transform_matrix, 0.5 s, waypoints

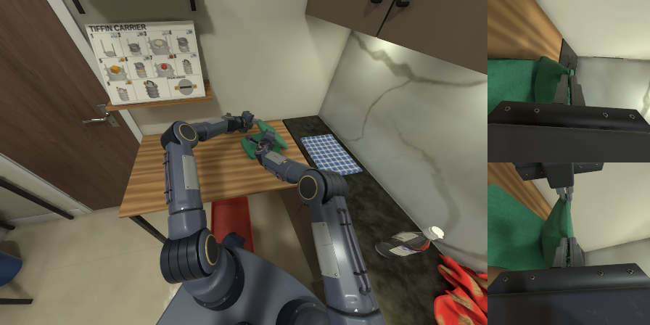R 706 265 165, 91 33 -24, 33 -25 91, 4. L 783 363 164, 88 -29 -37, 31 -24 92, 4. Base. Head 29 49. Camera 43 40 720, 58 32 -75, 48 -88 0
right matrix: -0.238 0.329 0.914 0.706 0.911 -0.251 0.327 0.265 0.337 0.910 -0.240 0.165; gripper: 0.004
left matrix: 0.351 0.311 0.883 0.783 0.928 -0.237 -0.286 0.363 0.121 0.920 -0.372 0.164; gripper: 0.004
base: 0.000 0.000 0.000
head: 0.500 0.850

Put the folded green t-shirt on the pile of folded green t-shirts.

right matrix: -0.227 0.358 0.906 0.693 0.902 -0.274 0.334 0.277 0.368 0.893 -0.261 0.148; gripper: 0.000
left matrix: 0.356 0.335 0.873 0.769 0.925 -0.256 -0.279 0.375 0.130 0.907 -0.401 0.147; gripper: 0.000
head: 0.502 0.850
